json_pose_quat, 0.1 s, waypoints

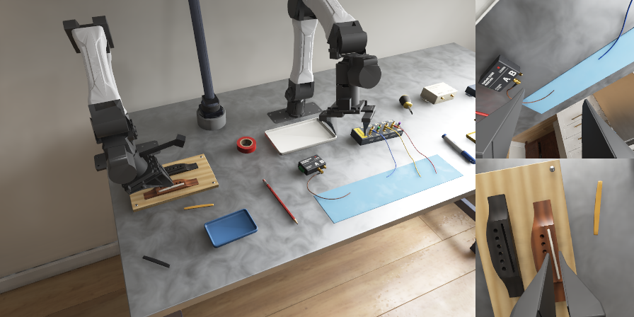R 272 -210 49, 4 32 -95, 100 3 6, 12. L 349 299 124, 38 -3 -93, 69 67 27, 75. Camera 903 -265 699, -68 27 -68, 38 93 0
{"right": {"position": [0.272, -0.210, 0.049], "rotation": [0.098, -0.684, -0.710, -0.133], "gripper": 0.012}, "left": {"position": [0.349, 0.299, 0.124], "rotation": [0.181, 0.401, 0.895, 0.067], "gripper": 0.075}}

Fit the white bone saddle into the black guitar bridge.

{"right": {"position": [0.271, -0.210, 0.040], "rotation": [0.118, -0.685, -0.710, -0.114]}}
